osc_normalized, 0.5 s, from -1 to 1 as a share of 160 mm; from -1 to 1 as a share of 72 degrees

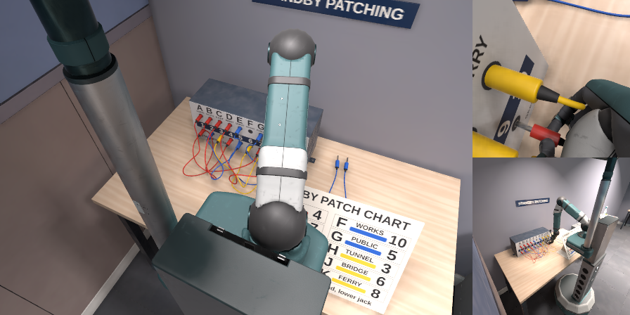R 473 156 51, 50 65 -57, -1 -65 -76, 2, tips 18 34 106, 18 57 110, 7 45 62. Base. Camera -233 -90 963, 56 33 -76, 46 -89 -5

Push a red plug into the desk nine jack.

[0.171, 0.019, 0.009, 0.006, -0.019, -0.014, 1.00, 0.002, 0.030, -0.016, 0.005, -0.029, -0.019, 0.000, 0.000, 0.000, -0.003, 0.000, 0.001]
